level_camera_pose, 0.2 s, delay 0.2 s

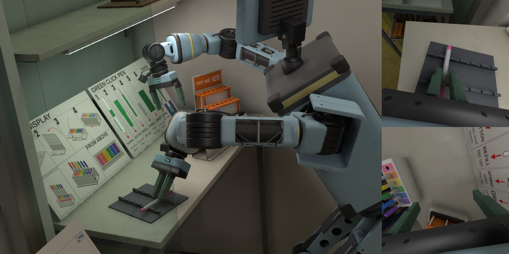R -147 680 1938, 20 97 -13, -81 24 53, 110. L -178 790 1441, -45 71 -54, -77 0 64, 17. Base. Camera 824, -4 37 93, 99 10 0
R463670734520597487419524553110 L455697610455571446423500564017 B500500500

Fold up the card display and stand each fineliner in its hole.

L455700610455571446423500564017
